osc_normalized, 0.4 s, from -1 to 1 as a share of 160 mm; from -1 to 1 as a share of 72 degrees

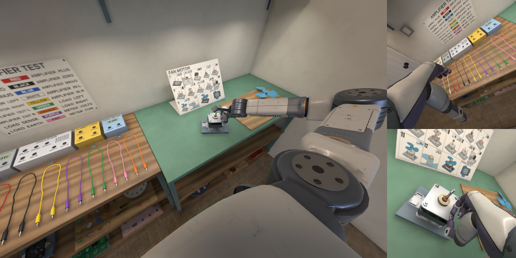R 468 -516 80, 9 2 -100, 81 -59 6, 4, tips 17 33 106, 19 61 108, 6 44 74, -10 40 64, -21 38 58. L 380 400 386, 0 0 -100, -100 0 0, 96, tips 15 12 123, 21 -106 124, 4 -106 125, -13 -107 122, -28 -104 102. Base. Camera 114 -47 612, 55 -40 -73, -59 -81 0

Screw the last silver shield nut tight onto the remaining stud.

[0.006, -0.003, 0.004, -0.016, -0.004, 0.092, 0.91, 0.000, 0.000, 0.000, 0.000, 0.000, 0.000, 0.000, 0.000, 0.000, 0.000, -0.001, 0.012, 0.000, 0.000, 0.000, 0.000, 0.000, 0.000, 0.000, 0.000, 0.000, -1.00, 0.000, 0.000, 0.000, 0.000, 0.000, 0.000, 0.000, 0.000, 0.000, 0.000, 0.000, 0.000, 0.000, 0.000, 0.000, 0.000, 0.000, 0.000]
